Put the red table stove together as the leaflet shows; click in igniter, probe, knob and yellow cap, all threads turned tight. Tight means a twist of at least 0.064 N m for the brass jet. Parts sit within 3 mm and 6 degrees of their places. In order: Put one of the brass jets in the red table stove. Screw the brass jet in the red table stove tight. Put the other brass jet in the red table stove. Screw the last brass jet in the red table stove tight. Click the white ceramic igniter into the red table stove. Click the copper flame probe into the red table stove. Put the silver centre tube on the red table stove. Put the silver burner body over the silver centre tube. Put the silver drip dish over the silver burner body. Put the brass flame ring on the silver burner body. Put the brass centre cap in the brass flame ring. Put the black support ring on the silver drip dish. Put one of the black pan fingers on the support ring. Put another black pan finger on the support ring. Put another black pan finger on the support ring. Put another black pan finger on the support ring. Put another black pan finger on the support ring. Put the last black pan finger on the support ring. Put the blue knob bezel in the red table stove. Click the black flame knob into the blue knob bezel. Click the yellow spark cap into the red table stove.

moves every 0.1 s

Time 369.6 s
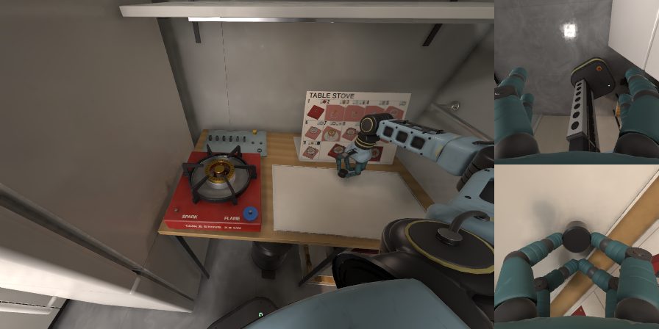C545 R607623370500600500455500589027t519478630i519522631m481508628r481497627e612549297 L387561206496600493513508599112t519566631i519434631m481434631r481566631e425532148 E474545

R468469482
R450472472
R434479463
R426482459
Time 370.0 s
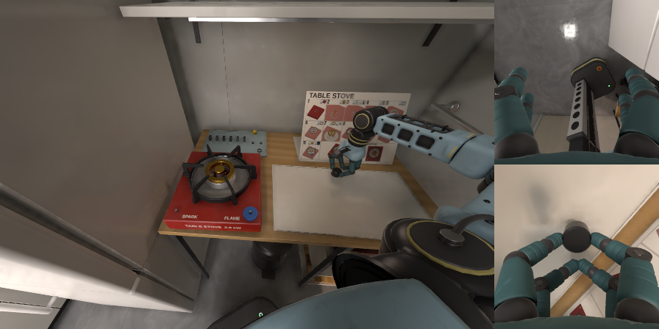C545 R592615363501600501455500589027t519478630i519522631m481508628r481497627e615546292 L387561206496600493513508599112t519566631i519434631m481434631r481566631e425532148 E474545

R422485457
R421485456
R421486456
R420486455
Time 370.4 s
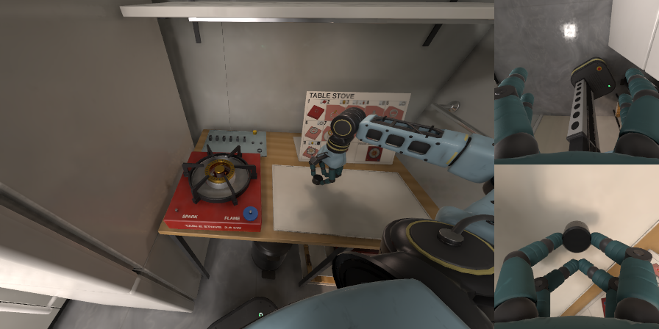C545 R568610350501600501455500589027t519478630i519522631m481508628r481497627e615545290 L387561206496600493513508599112t519566631i519434631m481434631r481566631e425532148 E474545

R420486455
R421486456
R421485456
R421486456e469515546
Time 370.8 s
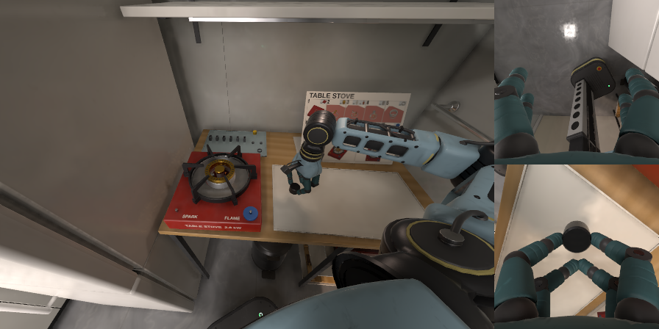C545 R543606337501600501455500589027t519478630i519522631m481508628r481497627e611548299 L387561206496600493513508599112t519566631i519434631m481434631r481566631e425532148 E474545

R423486457e461515549
R428487460e452510550
R438488465e452508544
R450490471e457508535
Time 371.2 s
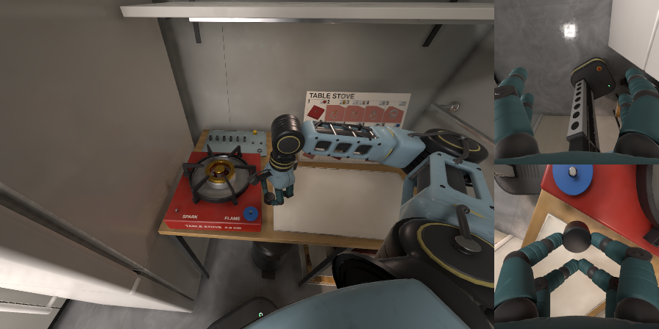C545 R522602325501600500455500589027t519478630i519522631m481508628r481497627e599553314 L387561206496600493513508599112t519566631i519434631m481434631r481566631e425532148 E474545

R468494480e470505522
hold
hold
R499499498
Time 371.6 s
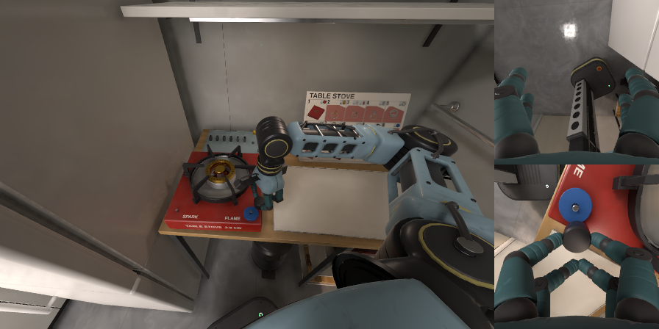C545 R516601322501600500455500589027t519478630i519522631m481508628r481497627e591554319 L387561206496600493513508599112t519566631i519434631m481434631r481566631e426532148 E474545

hold
hold
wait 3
R502500500
hold
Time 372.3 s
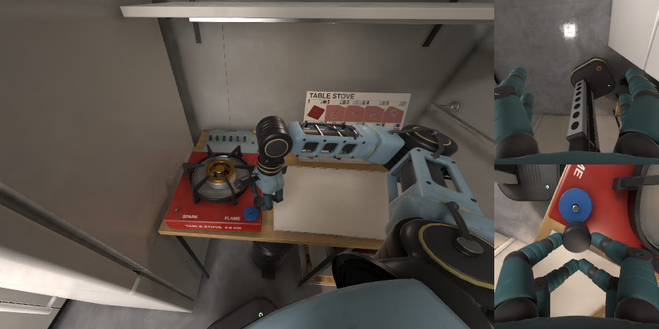C545 R515601322500600500455500589027t519478630i519522631m481508628r481497627e591554319 L387561206496600493513507599112t519566631i519434631m481434631r481566631e425532148 E474545

hold
R501500499
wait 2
R495500496
R490501493
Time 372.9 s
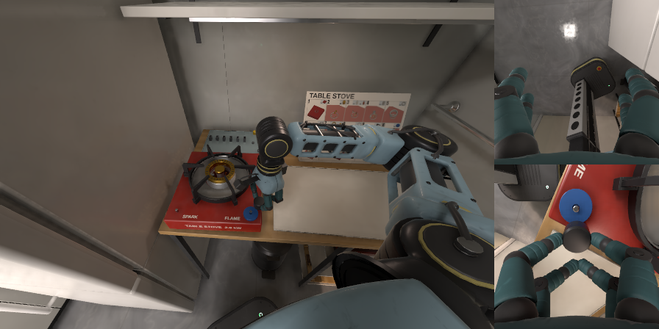C545 R515601321500600500455500589027t519478630i519522631m481508628r481497627e591554319 L387561206496600493513507599112t519566631i519434631m481434631r481566631e425532148 E474545

R485502490
R483503489
R486505491
R490507494
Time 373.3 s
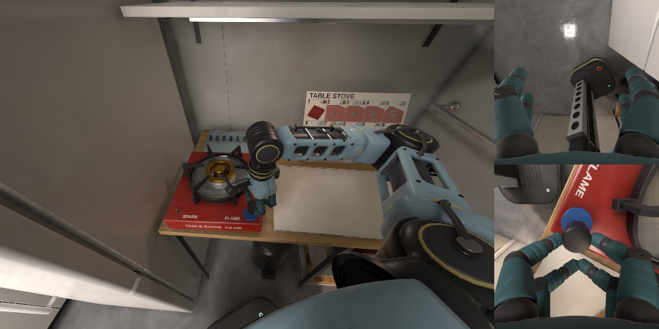C545 R510602318500600500455500589027t519478630i519522631m481508628r481497627e586555322 L387561206496600493513508599112t519566631i519434631m481434631r481566631e426532148 E474545

R495508497
R499508498
R500507499
R501506499
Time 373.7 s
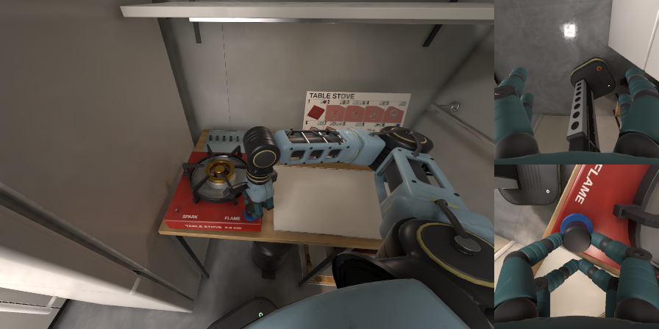C545 R509605318500600500455500589027t519478630i519522631m481508628r481497627e585557323 L387561206496600493513507599112t519566631i519434631m481434631r481566631e425532148 E474545

hold
hold
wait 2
Rt500518493i500471487m500481489r500517489
Rt500529486i500457472m500467475r500531475
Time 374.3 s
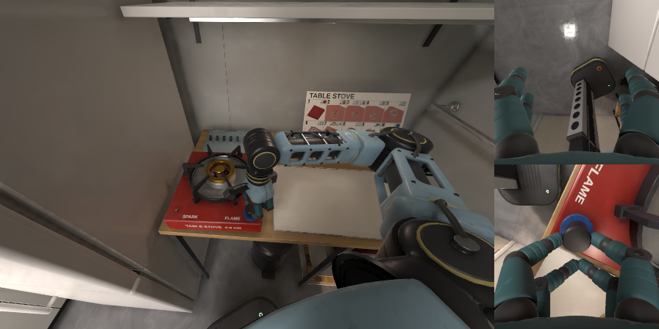C545 R509605318500600500455500589027t519479630i519522631m481508628r481497627e585557323 L387561206496600493513507599112t519566631i519434631m481434631r481566631e425532148 E474545

R501502499t500536478i500449459m500460462r500538462
R501505499r500538462
R501508499t500536479i500449458m500460462
R501509499
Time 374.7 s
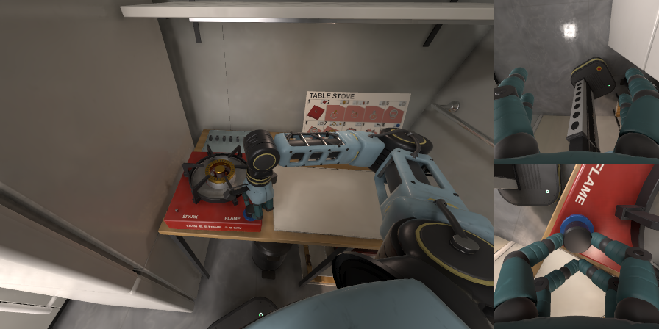C545 R509607318500600500455500589025t519480629i519522630m481507628r481498627e585557323 L387561206496600493513507599112t519566631i519434631m481434631r481566631e425532148 E474545

R501510499
R501512500
R501512500
hold
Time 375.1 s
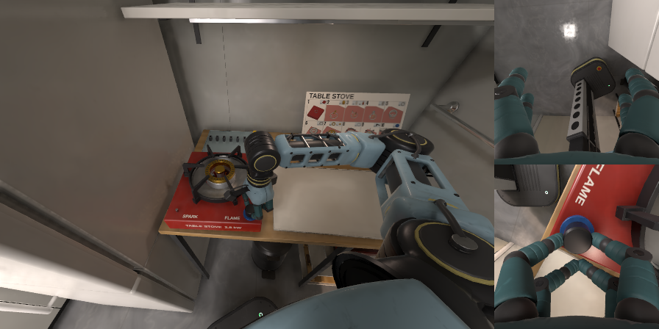C545 R509607318499600500455499589025t519480629i519522630m481507628r481498627e586558323 L387561206496600493513507599112t519566631i519434631m481434631r481566631e425532148 E474545

hold
hold
R500507500t500532483i500453467m500464469r500534469
R501504500t500528486i500456473m500467475r500530475
R501501500t500526489i500459477m500470479r500528479
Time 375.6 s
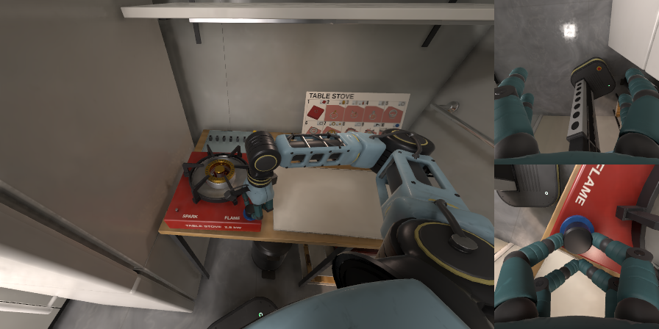C545 R509607318498600500455499589026t519480629i519522630m481507628r481498627e586558323 L387561206496600493513507599112t519566631i519434631m481434631r481566631e425532148 E474545

R501498499t500524490i500462480m500472481r500526481
R500497499t500523491i500463482m500474483r500524483
R500497499t500522491i500465483m500475484r500523484
Ri500466484m500476485r500522485
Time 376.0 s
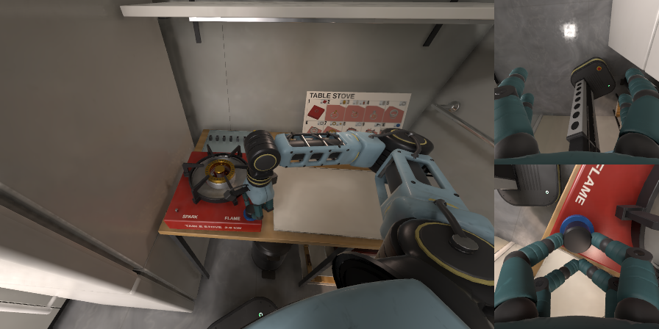C545 R509607318500600500455500589026t519480630i519522630m481507628r481498627e585557322 L387561206496600493513508599112t519566631i519434631m481434631r481566631e425532148 E474545

Rt500521491
Rt500521492i500467485m500477486r500521486
hold
R501498499i500468485
Rm500478486r500520487
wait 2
R501500499t500516495i500475491m500483491r500516491
Rt500505498i500491497m500494497r500506497
Rt500499500i500501500m500501500r500499500
Rt500497500i500503500m500503500r500497500
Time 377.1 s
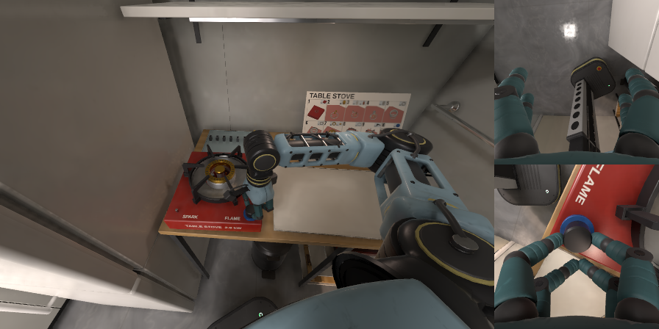C545 R509607318500600500455500589029t519478630i519524631m481509629r481497628e585558322 L387561206496600493513508599112t519566631i519434631m481434631r481566631e425532148 E474545

Rt500495500i500505500m500505500r500495500
Rt500490500i500509500m500515501r500481502
Rt500493501m500516502r500480503
Rt500498501i500502500m500514502r500482503
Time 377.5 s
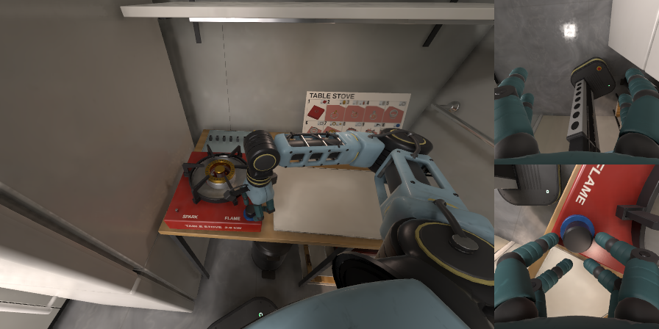C545 R509607318500600500455500589044t519470630i519531631m481520630r481483629e585558322 L387561206496600493513507599112t519566631i519434631m481434631r481566631e425532148 E474545

Ri500498500r500489501
Rm500504501r500494501
Ri500497500
Rm500502500
Rm500501500r500499500
hold
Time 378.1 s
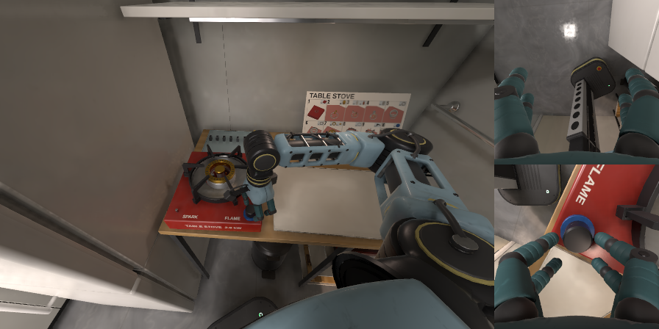C545 R509607318500600500455500589041t519472631i519529631m481528631r481472631e585558322 L387561206496600493513507599112t519566631i519434631m481434631r481566631e425532148 E474545

hold
R500485500
R500469500
R500454499
R501447499
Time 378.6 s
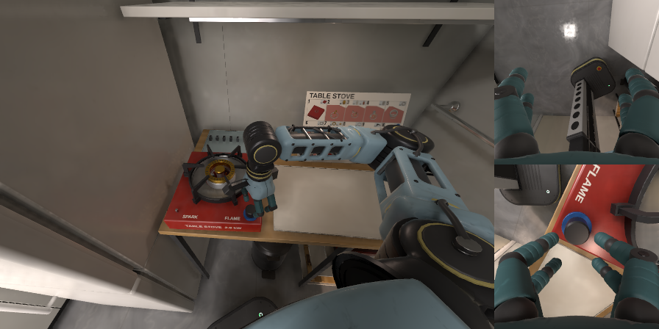C545 R509600318500600500455500589041t519472631i519529631m481528631r481472631e585555323 L387561206496600493513508599112t519566631i519434631m481434631r481566631e425532148 E474545

R501447499e494478505
R501452499
R501467499
hold
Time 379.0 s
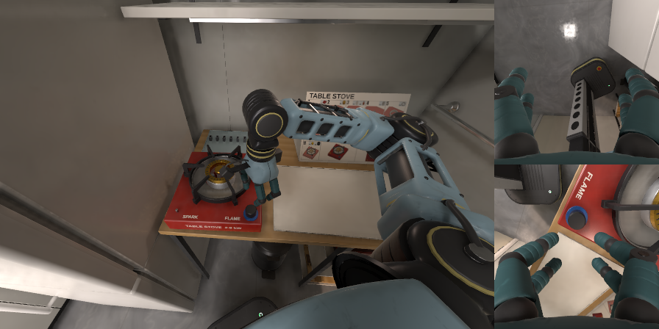C545 R509585318500600500455500589041t519472631i519529631m481528631r481472631e583550324 L387561206496600493513508599112t519566631i519434631m481434631r481566631e426532148 E474545

hold
R501497500
hold
hold
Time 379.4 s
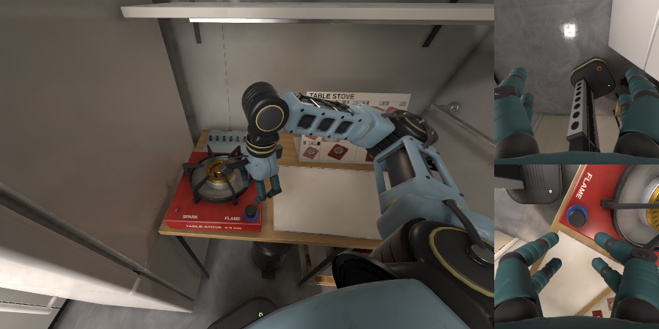C545 R509583318500600500455500589041t519472631i519529631m481528631r481472631e582549325 L387561206496600493513508599112t519566631i519434631m481434631r481566631e426532148 E474545

B501500500
B509502500
B522505501
B536508501
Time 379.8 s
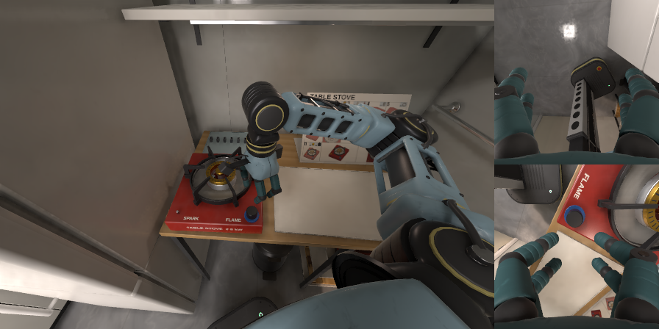C545 R509583318500600501455499589041t519472631i519529631m481528631r481472631e581549327 L387561206495600494513507599112t519566631i519434631m481434631r481566631e424532150 E474545

B545510501
B548510501
B543509502
B532507501
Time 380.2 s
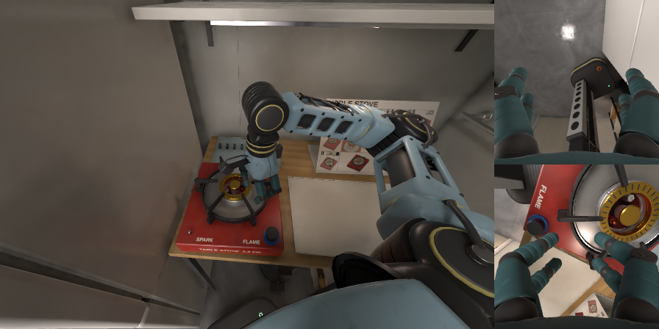C546 R509583318501600500455501589041t519472631i519529631m481528631r481472631e584549323 L387562206496600493513508599112t519566631i519434631m481434631r481566631e427532146 E474545

B516504500
hold
hold
hold
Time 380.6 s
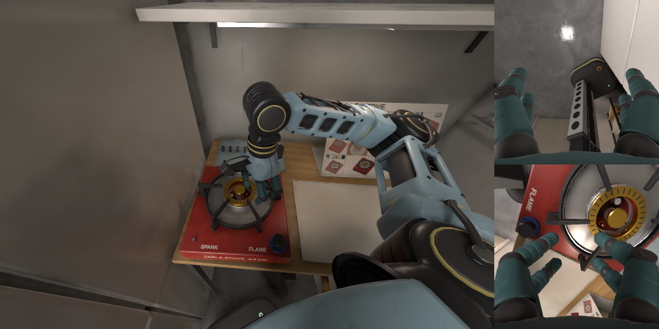C545 R510583317500600500455500589041t519472631i519529631m481528631r481472631e583549325 L387561205496600493513507599112t519566631i519434631m481434631r481566631e426532147 E474545

hold
hold
hold
hold
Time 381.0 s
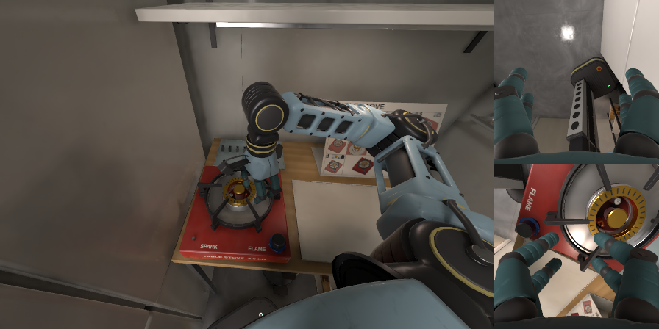C546 R509583318500600500455500589041t519472631i519529631m481528631r481472631e583549324 L387561206496600493513508599112t519566631i519434631m481434631r481566631e426532147 E474545

hold
R503488506501498499500
R504481517502495497500t500505500i500495500m500495500r500505500e497482500
R507486537504491493500e499478500
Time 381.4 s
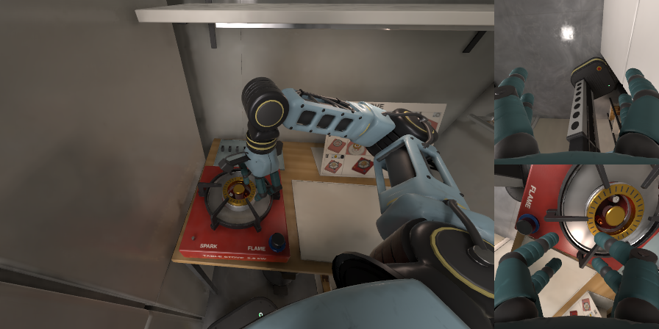C545 R510581320501600501453500588039t519472631i519528631m481528631r481472631e582547325 L387561206496600493513507599112t519566631i519434631m481434631r481566631e425532148 E474545

R511499554506486490500t500501500i500499500m500499500r500501500e498483500
R515512568509483488500t500506498i500491498m500491498r500510498e497487500
R517520576511479486500t500501500i500499500m500499500r500501500e497493501
R518524580514477485500e495497502
